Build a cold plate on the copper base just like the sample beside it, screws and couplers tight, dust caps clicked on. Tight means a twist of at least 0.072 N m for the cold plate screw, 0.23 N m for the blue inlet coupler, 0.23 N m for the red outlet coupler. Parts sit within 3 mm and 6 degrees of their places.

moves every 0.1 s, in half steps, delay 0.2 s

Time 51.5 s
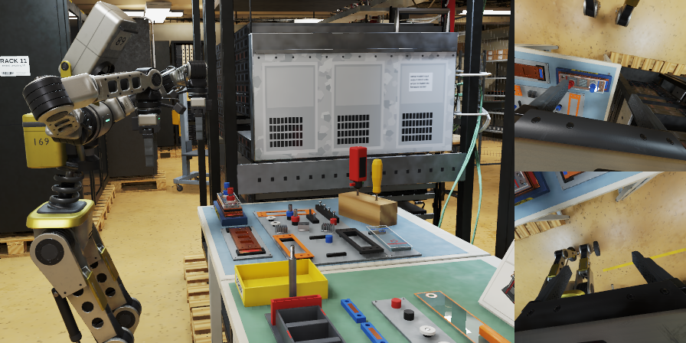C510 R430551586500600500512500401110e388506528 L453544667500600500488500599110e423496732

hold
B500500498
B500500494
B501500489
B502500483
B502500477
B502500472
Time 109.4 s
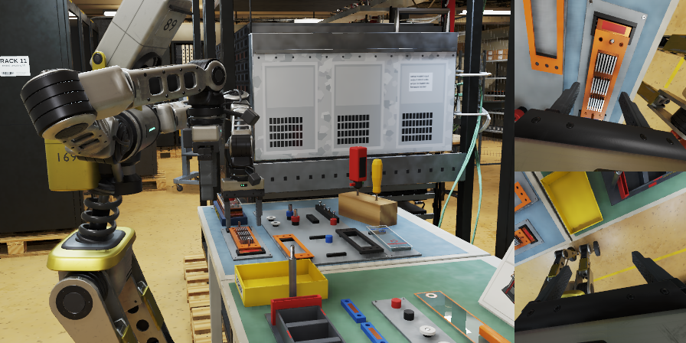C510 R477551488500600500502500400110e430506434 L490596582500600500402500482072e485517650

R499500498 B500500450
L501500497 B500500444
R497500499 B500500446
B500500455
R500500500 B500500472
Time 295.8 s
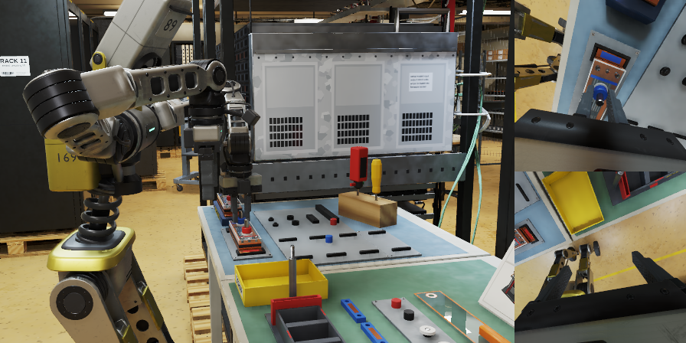C510 R478551488500600500503500400110e431506434 L488595594500600500595500531026e478509658

L498500501500496500500
L500500500500460500500
L500500500500414500500e500498500
L500500500500390500500
L500500500500384500500e499496498
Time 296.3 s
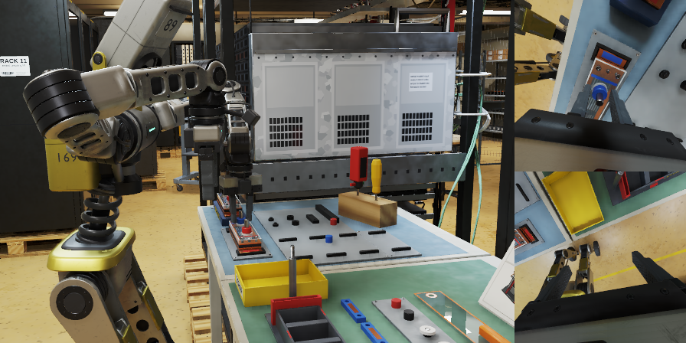C510 R478551488500600500503500400110e431506434 L488595593500600500590500543034e478510658

L500502500500384500500
L500500500500384500500
L500500500500384500500e500498500
L500500500500384500500
L500500500500384500500
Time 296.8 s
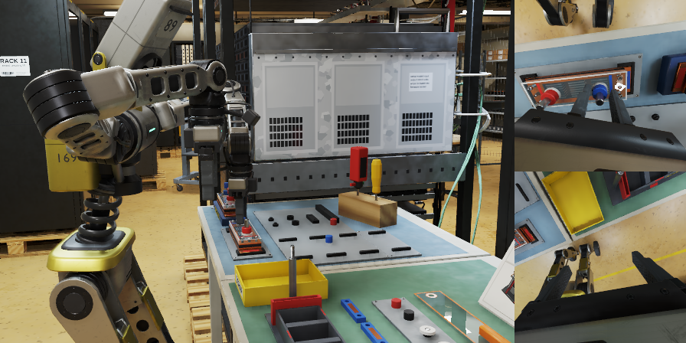C510 R478551488500600500503500400110e431506434 L488596593500600500505500600034e478509658

L500500500500384500500e500498500
L500500500500384500500
L500500500500384500500
L500500500500384500500e500498500
L500500500500384500500
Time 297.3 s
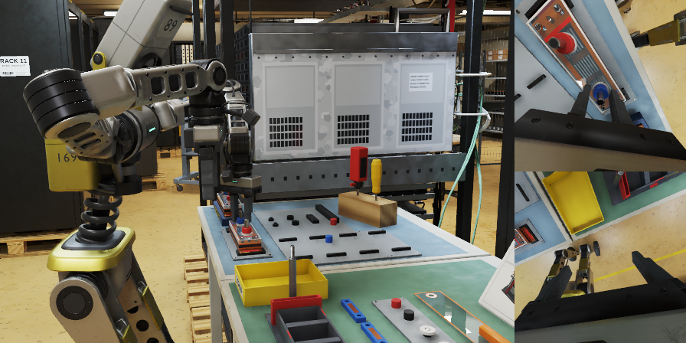C510 R478551488500600500503500400110e431506434 L488596593500600500413500549034e478509658

L500500500500384500500
L500500500500384500500e500498500
L500500500500384500500
L500500500500384500500
L500500500500384500500e500498500
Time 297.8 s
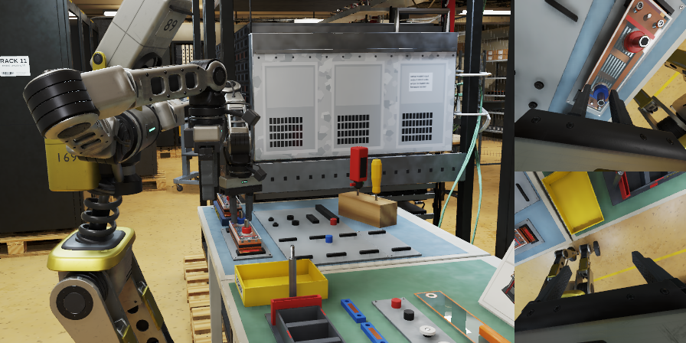C510 R478551488500600500503500400110e431506434 L488596594500600500417500444034e478509658

L500500500500384500500
L500500500500384500500
L500500500500384500500e500498496
L500500500500384500500
L500500500500384500500
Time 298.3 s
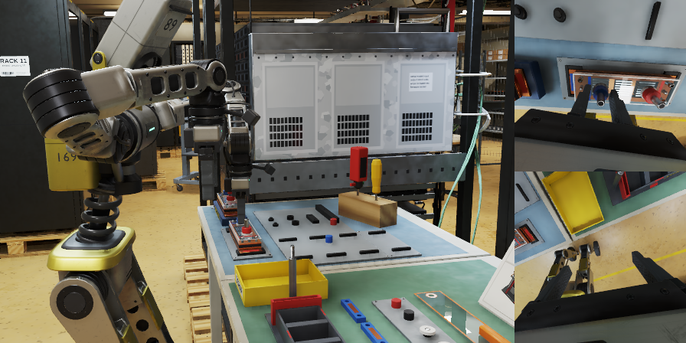C510 R478551488500600500503500400110e431506434 L488596594500600500513500401034e478510658

L498500501501384502500e501498497
L500500500501386502500
L500500500500424500500
L500500500500470500483
hold
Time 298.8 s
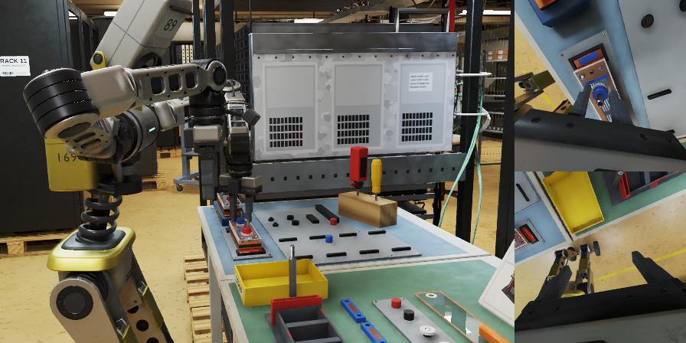C510 R478551488500600500503500400110e431506434 L488595594500600500594500467034e478509658

hold
hold
L500500500500504500492
L500500500500538500500
L500500500500582500500e501496497
L500500500500604500500
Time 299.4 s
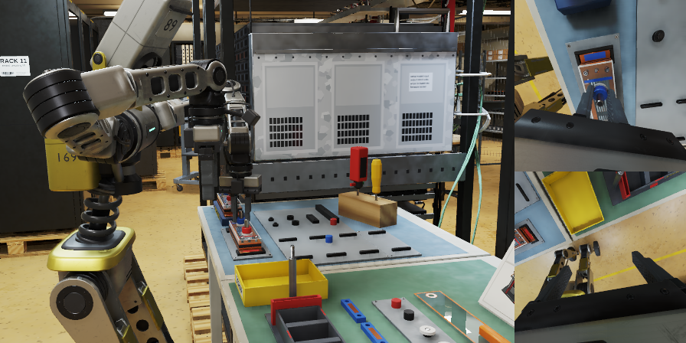C510 R478551488500600500503500400110e431506434 L488596594500600500598500479024e478509658

L500500500500608500500
L500500500500610500500
L498500501500610500500e499496498
L498500501500610500500
L498500501500610500500
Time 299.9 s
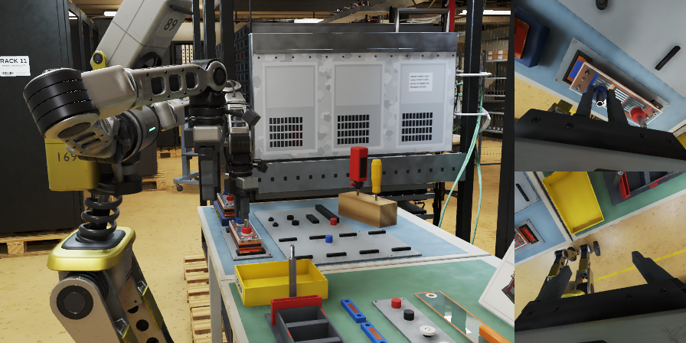C510 R478551488500600500503500400110e431506434 L489596593500600500542500409024e478510658

L499500503500610500500e499498503
L499500503500610500500
L499500503500610500500
L499500503500610500500e498500505
L500500504500610500500
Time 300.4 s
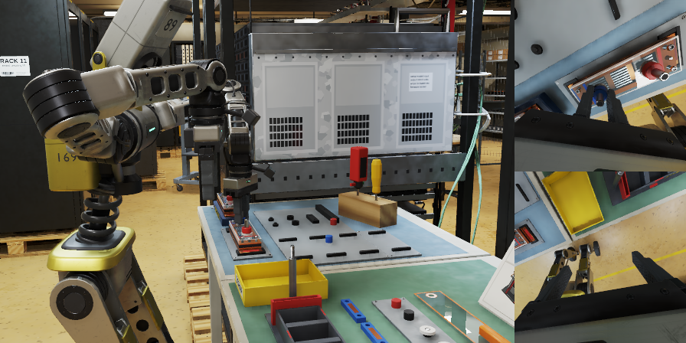C510 R478551488500600500503500400110e431506434 L489596593500600500442500418024e479509657

L500500504500608500500e498496501
L500500504500608500500
L500500504500610500500
L501500506500610500500e497496499
L502500506500610500500
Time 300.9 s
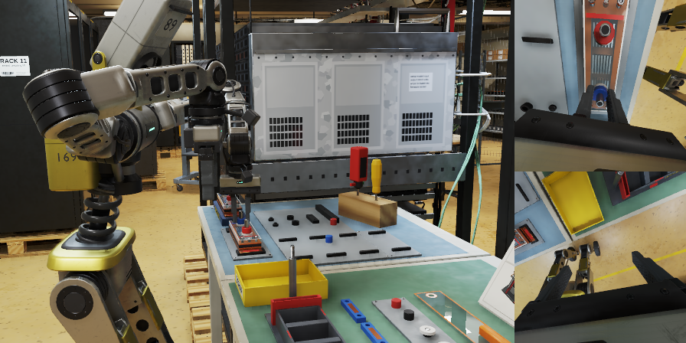C510 R478551488500600500503500400110e431506434 L488596593500600500400500509024e479509657

L502500506502610499500
L502500506502608499500
L504500505502602499500e500498500
L503500503501594497500
L503500503499584498500
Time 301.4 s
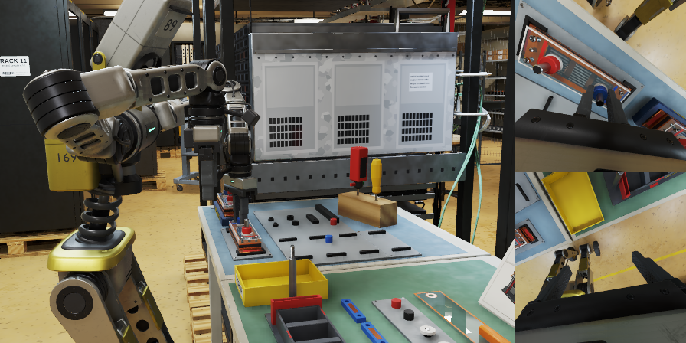C510 R478551488500600500503500400110e431506434 L488596593499600500458500591024e478510658

L503500503500574500500e500496500
L503500503500564500500
L503500503499558498500
L503500501499550498500
L503500501502544499500
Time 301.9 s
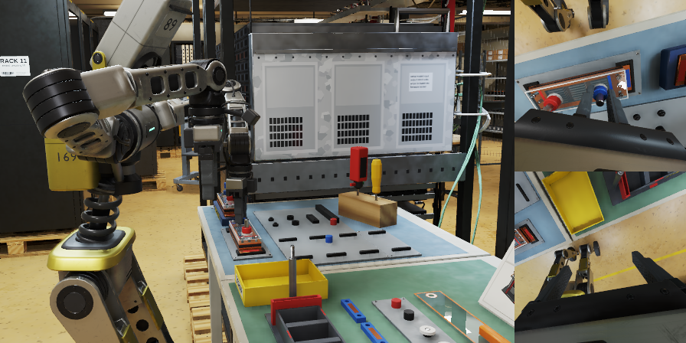C510 R478551488500600500503500400110e431506434 L488596593499600500532500595024e478509658

L501500502502538499500
L501500502500532500500
L501500502500520500500
hold
hold
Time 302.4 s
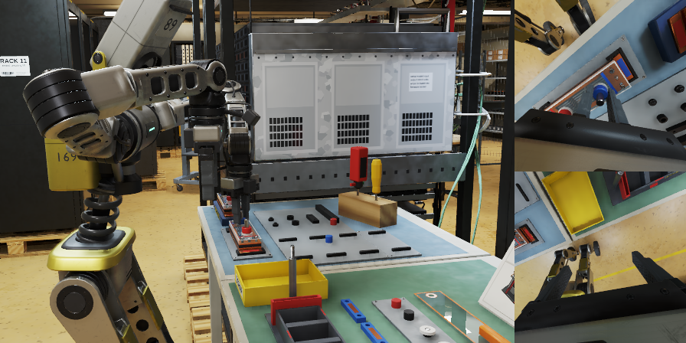C510 R478551488500600500503500400110e431506434 L488596593500600500565500576025e478510658

L501500502500512500500
L501500502500522500500
L503500501500526500500e500494496
L503500501500526500500
L501500502499524498500
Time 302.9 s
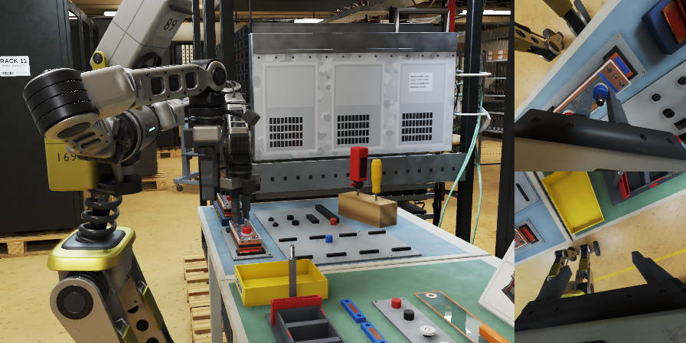C510 R478551488500600500503500400110e431506434 L488596593499600500573501569024e478510658

L501500502499520498500
hold
hold
L501500502502502499515
L501500502502502499510
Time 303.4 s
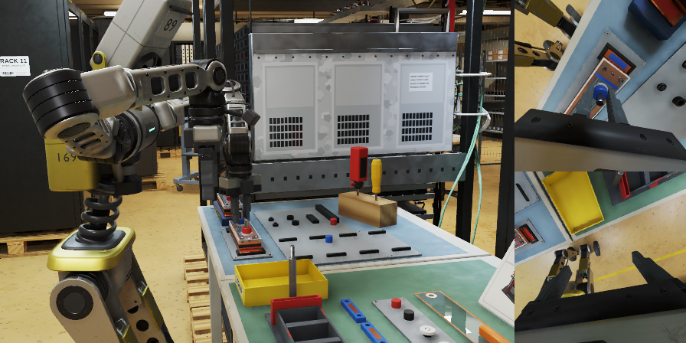C510 R478551488500600500503500400110e431506434 L488596593500600499584500555024e478509658

hold
hold
L500498500
L500484500
L502468499
L505456502500496500500
